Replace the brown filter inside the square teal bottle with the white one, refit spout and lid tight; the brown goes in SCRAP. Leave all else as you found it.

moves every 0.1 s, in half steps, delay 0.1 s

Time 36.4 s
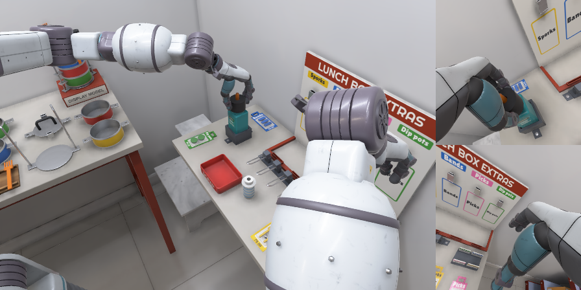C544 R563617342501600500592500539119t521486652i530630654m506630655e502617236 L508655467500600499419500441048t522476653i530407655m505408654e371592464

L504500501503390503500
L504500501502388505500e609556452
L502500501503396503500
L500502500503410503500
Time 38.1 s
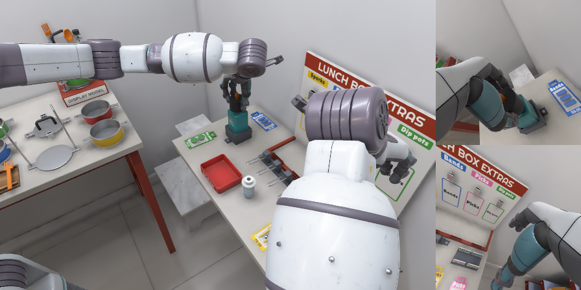C544 R563617342501600500592500539119t521486652i530630654m506630655e502618236 L509655467500600500550500414051t521478653i530406655m505408654e408600453

L500500500500508500500t500499500i500499500m501499500
L500500500500512500500t500501500i500498500m500498500
L500500500500542500500t500505500i500494500m500494500e463480525
L499500502501582498500t500506500m501492500
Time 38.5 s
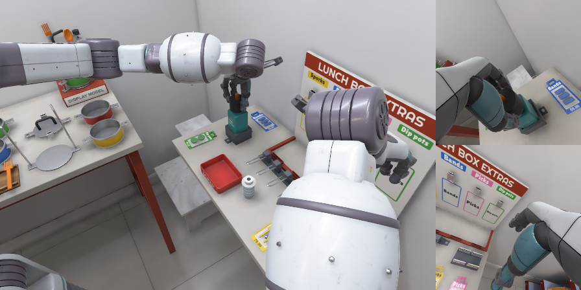C544 R563617342501600500592500539119t521486652i530630654m506630655e502618236 L509655467500600500545500411054t522479653i531404655m505406655e407599454

L497498501501606498500t500504500i499497500m501495500
L494500498498612499500t500501500i499501500m501499500e393450548
L497500497498614499500t500499500
L499498497497614497500m500502500
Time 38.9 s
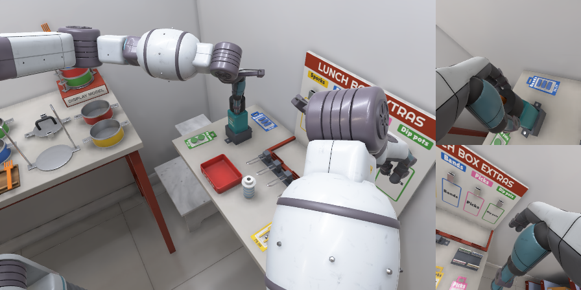C544 R563617342501600500592500539119t521486652i530630654m506630655e502618236 L509655467499600500477500403064t521484653i530400655m506399655e389591463

L498500499497604497500m500501500
L499496502497588497500e441456521
L500498500497580497500e464452517
L500498500497572497500
